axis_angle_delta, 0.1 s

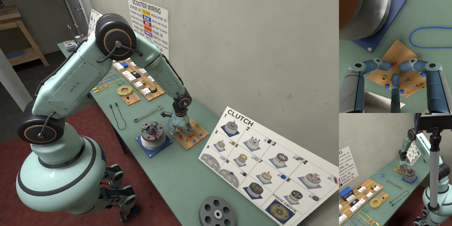R 461 -153 34, 0 0 -100, 99 14 0, 23, tips 0 -20 132, 17 10 133, -17 10 132. Base. Camera 109 -535 736, 41 55 -73, 79 -61 -2

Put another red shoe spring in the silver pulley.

position: -0.1 -0.1 -0.1; rotation: 0.00 0.00 -1.00 1.5; gripper: 2.3; thumb: 0.0 0.0 0.0; index: 0.0 0.0 0.0; middle: 0.1 0.0 0.0
base: 0.0 0.0 0.0
